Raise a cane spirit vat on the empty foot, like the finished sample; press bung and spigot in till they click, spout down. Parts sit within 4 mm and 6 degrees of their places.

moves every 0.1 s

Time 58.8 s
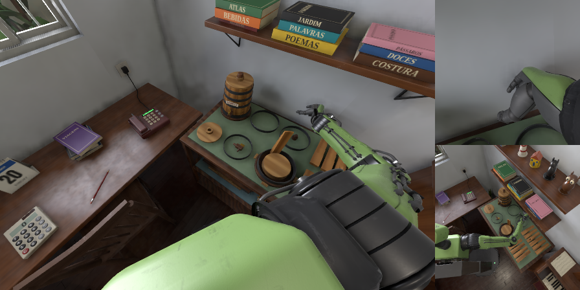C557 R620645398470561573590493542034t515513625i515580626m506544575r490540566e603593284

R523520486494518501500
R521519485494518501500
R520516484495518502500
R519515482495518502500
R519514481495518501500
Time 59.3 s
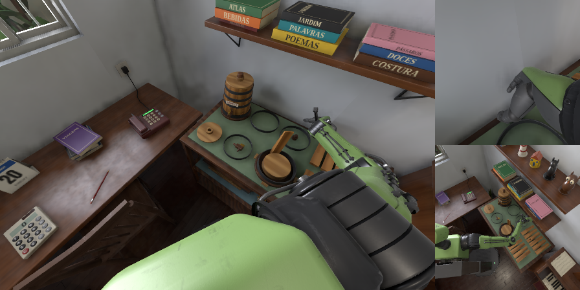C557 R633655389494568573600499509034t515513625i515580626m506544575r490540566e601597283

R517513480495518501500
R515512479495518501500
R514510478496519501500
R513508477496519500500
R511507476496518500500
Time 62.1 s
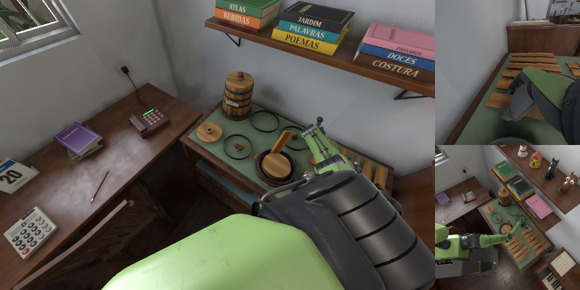C557 R648674361535582545579501438027t515518624i515576626m506544574r490540566e589604291

R500504500
R500503500499500501500
hold
hold
Rt500505500i500495500
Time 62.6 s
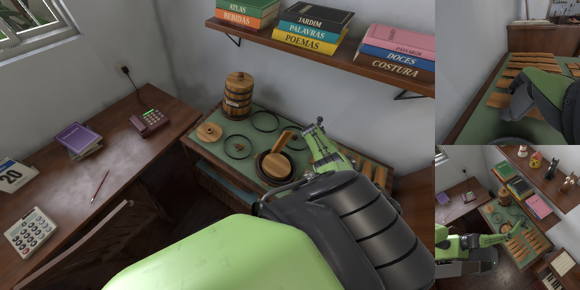C557 R648674361534583545579501438027t515518624i515575626m506544574r490540566e589604293

hold
Rt500505500i500494500
R499503500t499500500i499496500
Rt500504499i500494499m500500499r500500499
Rm500500497r500500497
Rt500506499i500493498
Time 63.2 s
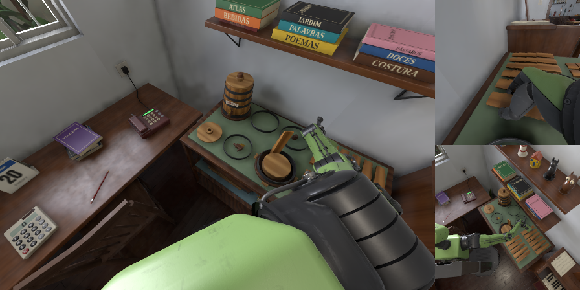C557 R648674361535583544579500438023t516521624i516573626m506544573r490540565e589604292

Rm500500497r500500497
Rm500500497r500500497
hold
hold
R499501500
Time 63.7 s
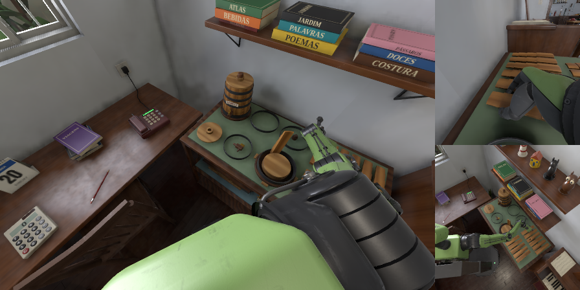C557 R648674361534583544579500438022t516521624i515573625m506544569r490540561e589604292

R499496500e500494499
R500488500m500500499r500501499e500486500
R500479500e500480500
R499473499e502478499
R499471500e503477498
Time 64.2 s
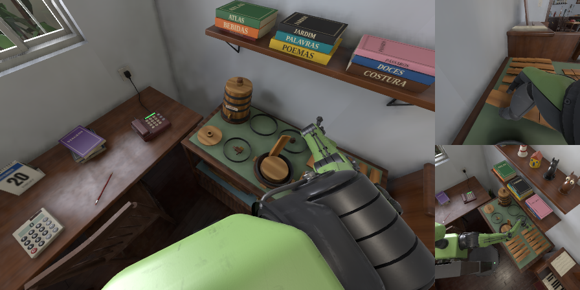C557 R648674361535583544579500438022t515521624i515573625m506544568r490541560e589606292

R500474500e502478499
R500476499e501478499
R500477499e501478499
R500477499e501478499
R500477499e500479499
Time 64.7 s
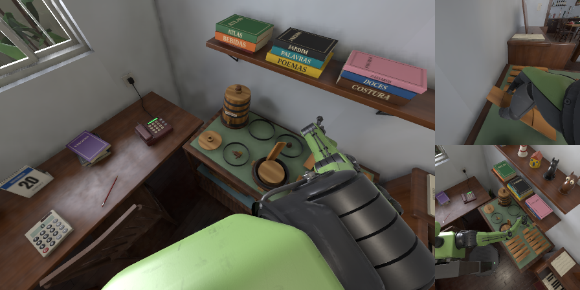C557 R648673361535582544578500438022t515521624i515572625m506544568r490541560e589605292

R500477499e501478499
R500477499e500478499
R499480499e500479500
R499485499e498481501
R499492500
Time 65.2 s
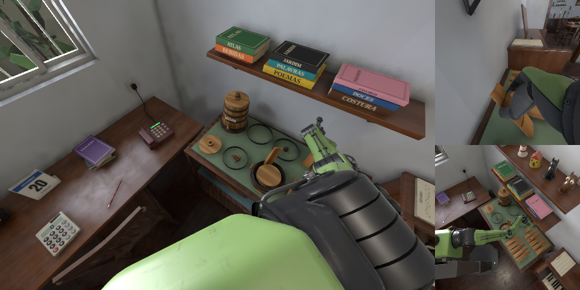C557 R648675360534583545579501438022t515521624i515572625m506544568r490541560e588605292

hold
hold
hold
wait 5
Rt500509499i501491499
Rt501515497i502485497m500500498r499501499
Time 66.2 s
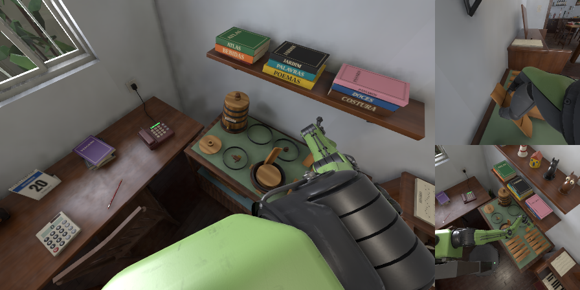C557 R647675361534583544579501438021t515522624i515571625m506544568r490541560e588604292

R499498499498499500500t501518496i502483496m500500497r499501498
R498496500497499500500t501518496i502483496r500501497
R496494501495500500500m500500497
R495493502493500501500m500501498r500501498
R496494501492503503500m500501498
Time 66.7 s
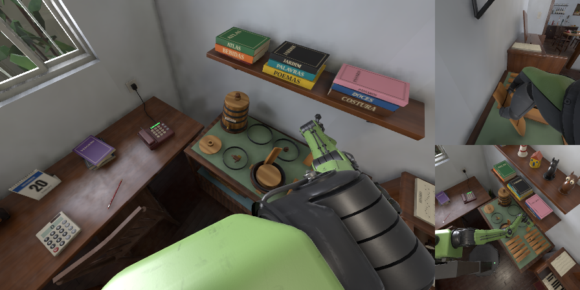C557 R646672361533587537579496439020t515522624i515571625m506545564r490543557e588604294

R497494499492506504500
R499492499494508504500
R501488499496509504500
R501484498496508502500
R501483496496505500500
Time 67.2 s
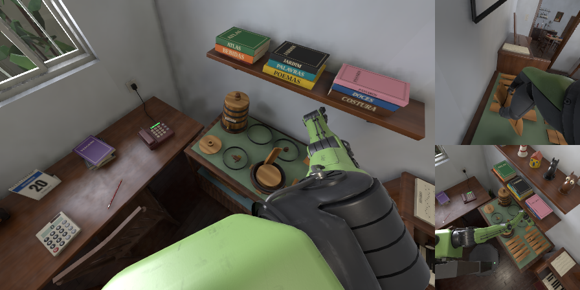C557 R646667359532592523569494428021t515523624i515571625m506545563r490543556e584598303

R500488498497503500500
R498492500498501500500
hold
hold
hold
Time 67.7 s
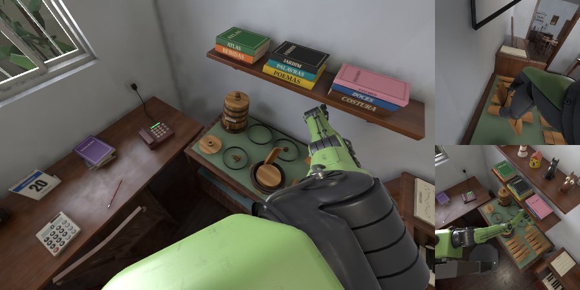C557 R646664359533592520568492427021t515523624i515571625m506545563r490543556e585598304

hold
hold
hold
R500499503501497499500
R499498507502494498500
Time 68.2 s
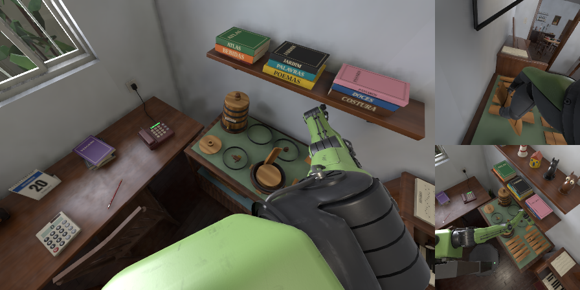C557 R646664360533592522570492429021t515523624i515571625m506545563r490543556e585598303

R498496510504490496500
R496495513505487495500
R492495515506485496500
R487495517506484497500
R482494517507483497500
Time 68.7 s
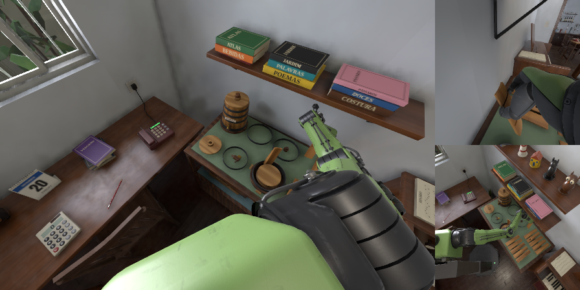C557 R641661369532586540586492450021t515523624i515571625m506545563r490543556e590601294

R478494517507482498500
R475493517507482499500
R473492517507483500500
R470491517507483501500
R467490517508482502500
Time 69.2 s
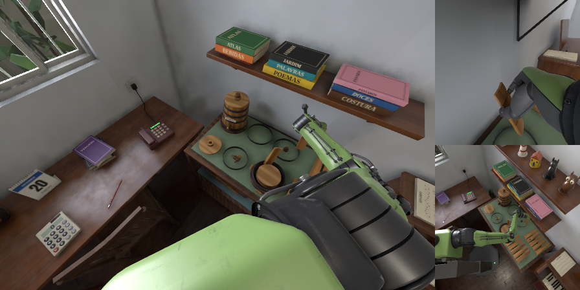C557 R626656379516579559598496480020t515523624i515571625m506545563r490543556e596601285

R465488516508482503500
R464486515508483503500
R462484514508483504500
R461483513508483504500
R460481512508483504500
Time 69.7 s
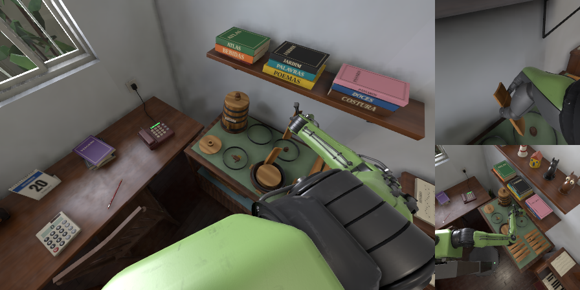C557 R604647387490569572599502512020t514523624i515571625m506545563r490543556e601598280

R459480511508483505500
R459477509508484505500t503518495m500500499r500500499
R459475508508484505500
R458474506508483505500
R458472504508483505500
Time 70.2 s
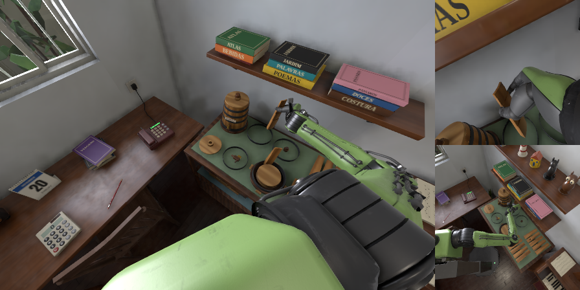C557 R580633392461555574590507543020t515523624i515571625m506545562r490543556e605592280

R458472502507483506500
R458471500507483506500
R458470497507483505500
R458470495507483505500
R459470493506483505500
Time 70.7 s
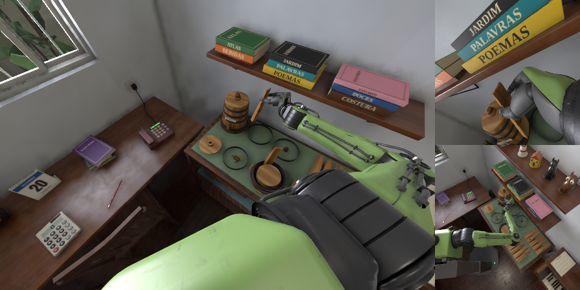C557 R556616391434541563571507570020t515523624i515571625m506545562r490543556e608585281

R460471491506482505500
R461471489506482504500
R463472487505483504500
R466475485504484504500
R470478485504485503500
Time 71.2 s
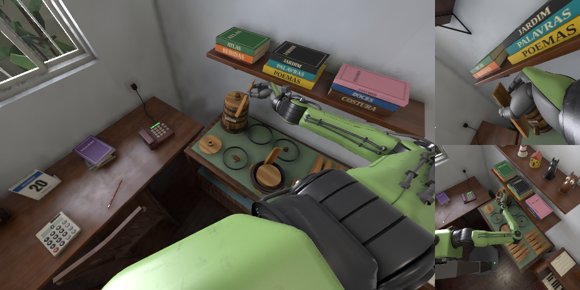C557 R535601383414530542545504589020t515523624i515571625m506545562r490543556e611577284

R476482487503486502500
R481485488503489501500
R486489491502492501500
R490491493501494501500t501517496
R494495496501496500500
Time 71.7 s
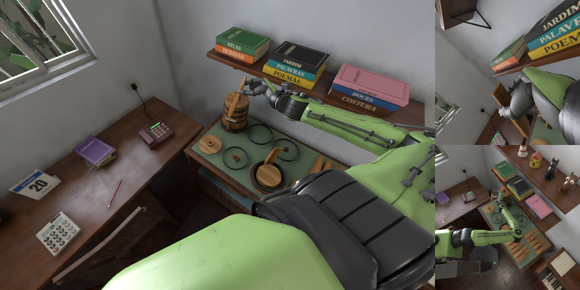C557 R526594377408527528529501596020t515523624i515571625m506545562r490543556e612571286

R497498498501498500500
R499499499
hold
hold
hold
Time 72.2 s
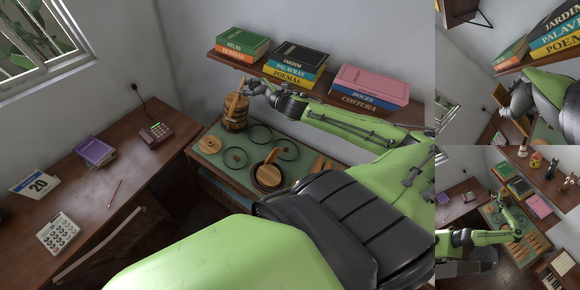C557 R526594377407527527528500596020t515523624i515571625m506545562r490543556e612571287

hold
hold
B500500504
B500500515
B500500524
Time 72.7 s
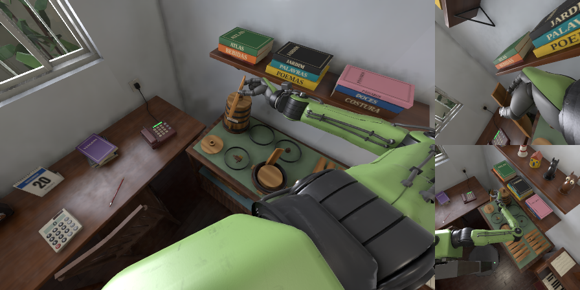C557 R526594377407527527528500596020t515523624i515571625m506545562r490543556e612571286

R498499500 B500500523
B502500509
B511500492
R502500499 B523500479
B527499476
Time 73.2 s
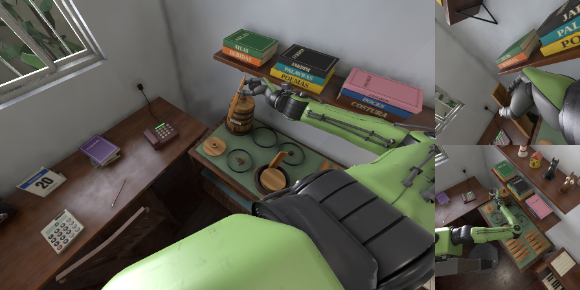C557 R526594377407527527528500596020t515523624i515571625m506545562r490543556e611571288

B519500482
hold
hold
hold
hold
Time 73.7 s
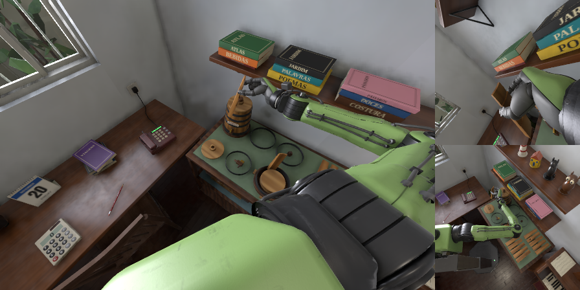C557 R526594377407527527528500596020t515523624i515571625m506545562r490543556e611571288

hold
hold
hold
hold
hold
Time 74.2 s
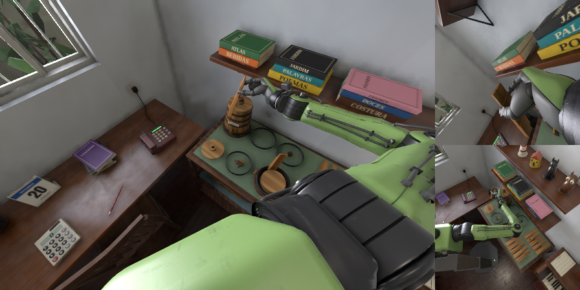C557 R526594377407527527528500596020t515523624i515571625m506545562r490543556e612571287

hold
R499502501
R499505501e500504500
R500508500e500508501
R500512499e500513501
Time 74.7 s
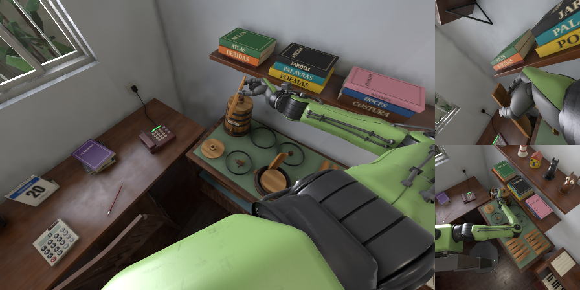C557 R526594377408527527528500596020t515523624i515571625m506545562r490543556e612571287

R500517499e500518500
R500522500e500523499
R500526501e499527498
R499526501e499527498
R499522500e500522500
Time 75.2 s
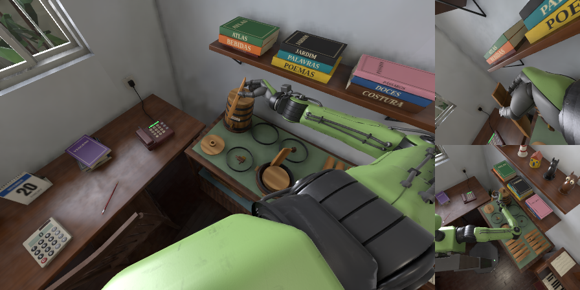C557 R526596376407527527528500596020t515523624i515571625m506545562r490543556e612572286

R499521500e500520500
R499521500e500520500
R499523501e500523500
R499523501e500523500
R499522501e500522500
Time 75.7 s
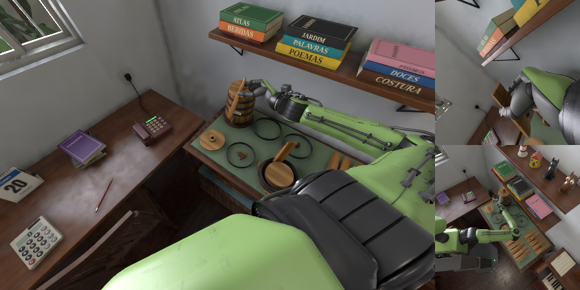C557 R526596377407527527528500596020t515523624i515571625m506545562r490543556e612572286

R499521501e500521500
R499521500e500521500
R499521500e500521500
R499523500e500523499
R499523500e500522500
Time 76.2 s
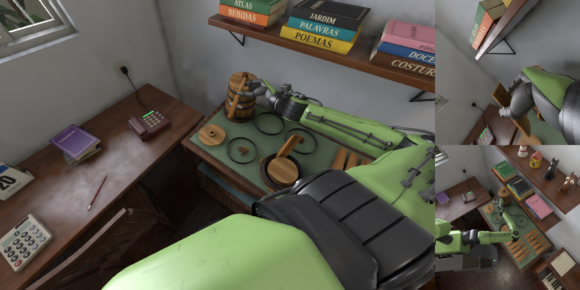C557 R526596376407527527528500596020t515523624i515571625m506545562r490543556e612572286

R499523501e500522500
R499522501e500522500
R499521501e500521500
R499522501e500522500
R499523500t503517496e500522500
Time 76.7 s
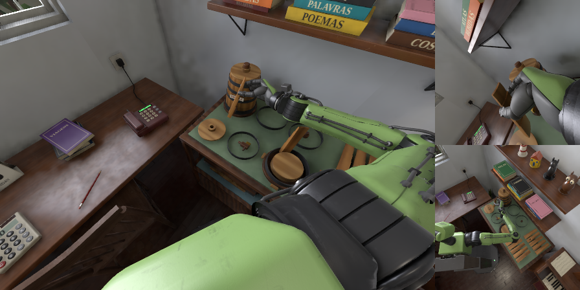C557 R526595377407527527528500596020t515523624i515571625m506545562r490543556e612572286

R499522500e500521500
R499518500e501518502
R499514501e501513503
R499509500e501509502
R500505500e500505500
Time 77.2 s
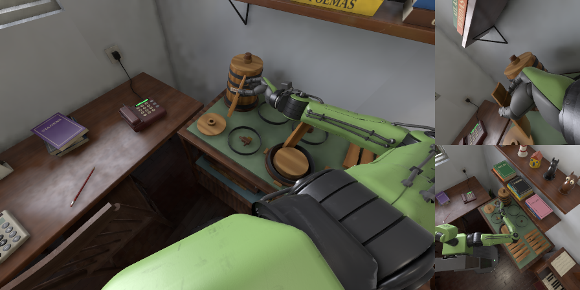C557 R526594377407527527528501596020t516523624i515571625m506545562r490543556e612571287

R500501499
hold
hold
hold
R497498497500497500500
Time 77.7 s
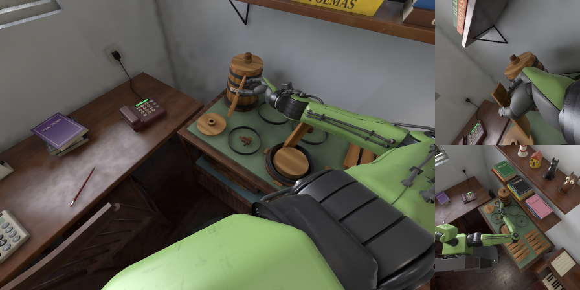C557 R526594377407527526527501596020t516523624i515571625m506545562r490543556e612571287

R493495493501493500500
R489492489502490500500
R486489486502487500500
R485488483502485499500
R486489481502483498500
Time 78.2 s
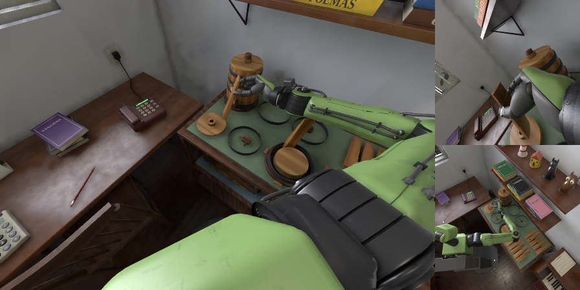C557 R519589368404528505504497600020t516523624i515571625m506545562r490543556e613565289

R493492484503483497500
R501495490503483495500
R510498495504484493500
R517501499506486491500
R524504504508488490500
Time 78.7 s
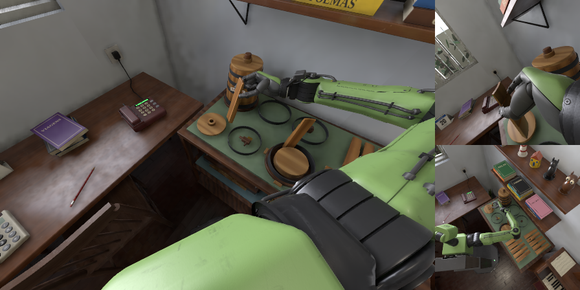C557 R523588364411541480474490596020t516523624i515571625m506545562r490543556e612552293

R531506508509489489500
R538507511509490489500
R543508513509491489500t500517496
R546509511509492489500
R547508508508492490500
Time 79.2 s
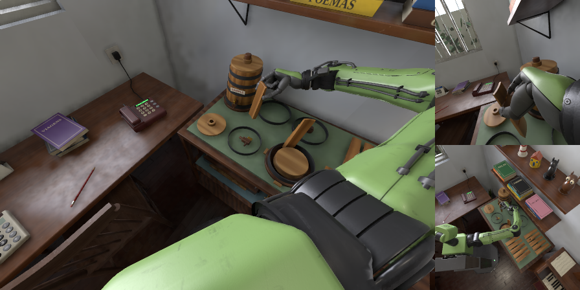C557 R547594369425562475456482588020t515523624i515571625m506545562r490543556e610544296

R548508503505492491500
R549509497503492492500
R548509491501492495500
R546507484498492497500
R544505478495492498500
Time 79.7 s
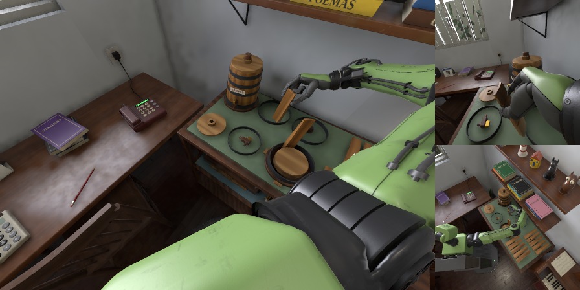C557 R574598365436569466442485580020t515523624i515571625m506545562r490543556e609543297

R541503473493492499500
R538501469491492501500
R535499466489492502500
R530497465488493503500
R524495467489494504500
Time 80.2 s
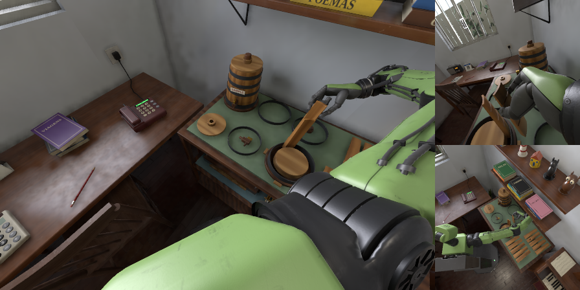C557 R593597347440559447432496573020t515523624i515571625m506545562r490543556e609546297

R517495472490494504500
R510496477491495503500
R500499485493495503500
R493502492496496503500
R492502496498497502500
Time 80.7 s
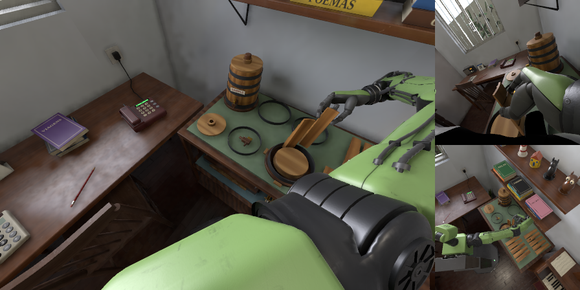C557 R595596338441549436426500567020t514523624i515571625m506545562r490543556e610548297

R495502497t503517496
R498501499499499500500
hold
hold
hold
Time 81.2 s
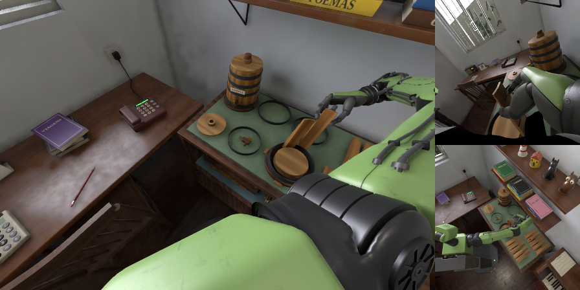C557 R595597337442549435425500567020t515523624i515571625m506545562r490543556e610548297

hold
hold
R501498501500501500500
R503497503500503500500
R504495505500504501500
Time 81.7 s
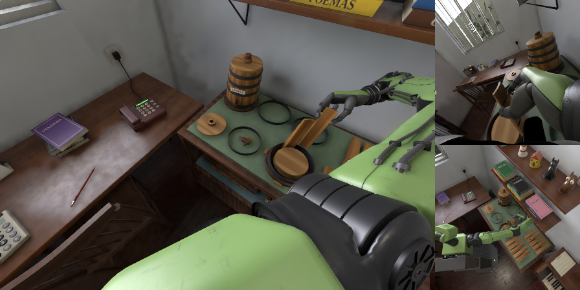C557 R595596338440549436427500569020t515523624i515571625m506545562r490543556e610548297

R505494506500505501500
R504494505500505500500
R503495503
R501498501500501500500
hold
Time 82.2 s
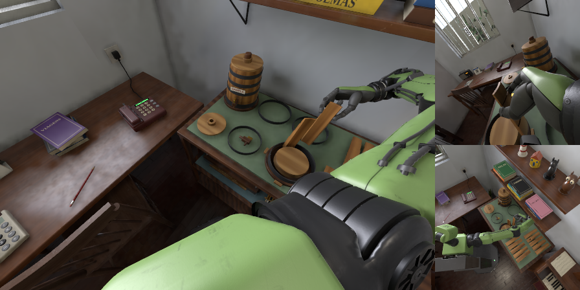C557 R597593340436548440431500573020t515523624i515571625m506545562r490543556e610548296

hold
hold
hold
hold
R504501498499501499500
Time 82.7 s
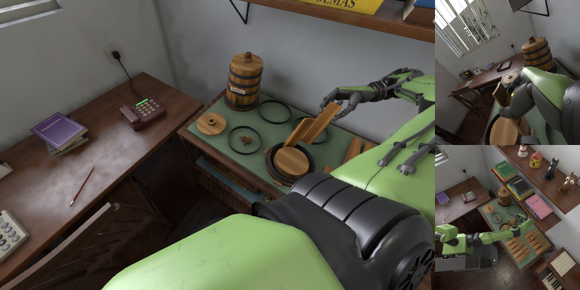C557 R597593340436548440431500573020t515523624i515571625m506545562r490543556e610548296

R508502496497502498500
R506499495497501499500
R502495495498498500500
R498492499501497501500
R495491503504497501500
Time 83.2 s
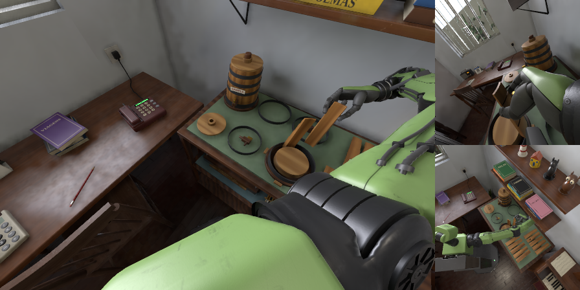C557 R599591339437547438430502572020t515523624i515571625m506545562r490543556e610548296

R495493503504497501500
R496495501503498501500
R498496500502499501500
R499497499501499501500
hold
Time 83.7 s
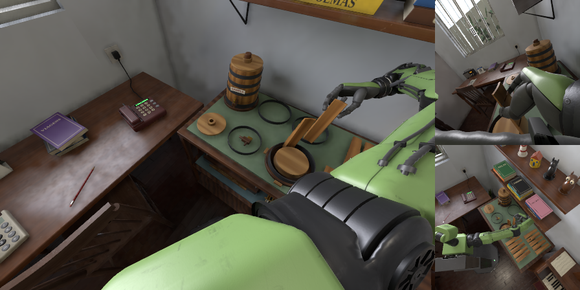C557 R598589339439549438428497569020t515523624i515571625m506545562r490543556e610547297

hold
Rt501517496
hold
hold
hold
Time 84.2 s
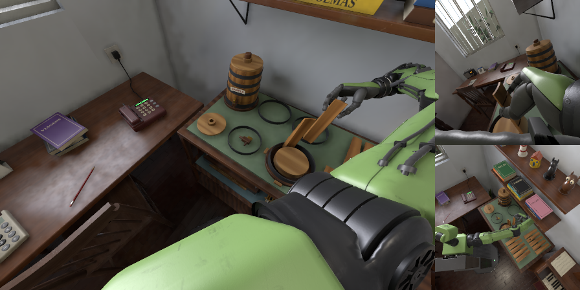C557 R598589339439549438428497569020t515523624i515571625m506545562r490543556e610547297

hold
hold
R499502500
R499507500e500506500
R500512500e500512500
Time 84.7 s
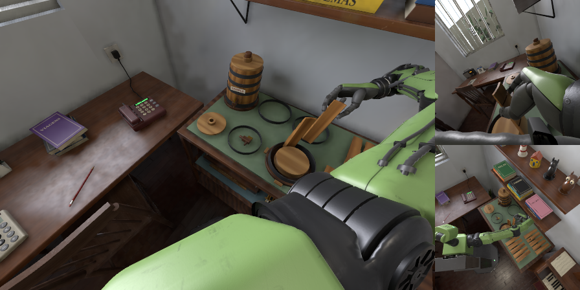C557 R598590339439549438428497569020t515523624i515571625m506545562r490543556e610546297

R500511500e500512500
R500505501e500505500
hold
hold
hold
